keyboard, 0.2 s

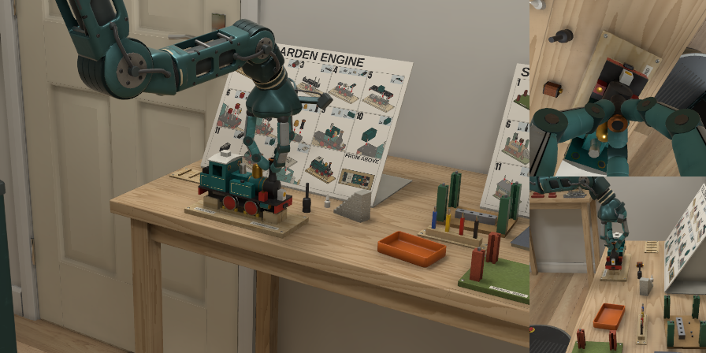R 23 512 1526, 0 100 0, -60 0 -80, 8, tips 0 -12 153, 11 6 152, -10 6 152. Base. Camera 1433, 1 33 94, 100 -2 0

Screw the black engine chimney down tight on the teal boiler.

> d1 r1 q1 x8 thumb 0 -9 4 index 11 6 5 middle -10 7 5
